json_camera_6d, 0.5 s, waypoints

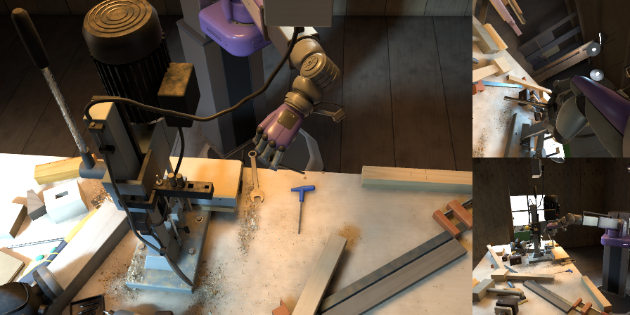R 67 16 1079, -40 70 59, -41 44 -80, 0, tips 18 38 104, 24 55 103, 7 33 70, -8 29 64, -17 31 57. Camera 1174, -10 -63 -77
{"arm": {"position": [0.067, 0.016, 1.079], "rotation": [0.820, 0.562, -0.110, -0.409, 0.441, -0.799], "gripper": 0.000, "thumb": [0.018, 0.038, 0.104], "index": [0.024, 0.055, 0.103], "middle": [0.007, 0.033, 0.070], "ring": [-0.008, 0.029, 0.064], "little": [-0.017, 0.031, 0.057]}}

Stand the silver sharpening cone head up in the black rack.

{"arm": {"position": [0.017, 0.000, 1.018], "rotation": [0.764, 0.610, 0.208, -0.124, 0.456, -0.881], "gripper": 0.000, "thumb": [0.020, 0.045, 0.099], "index": [0.021, 0.047, 0.098], "middle": [0.007, 0.033, 0.070], "ring": [-0.008, 0.029, 0.063], "little": [-0.016, 0.030, 0.058]}}
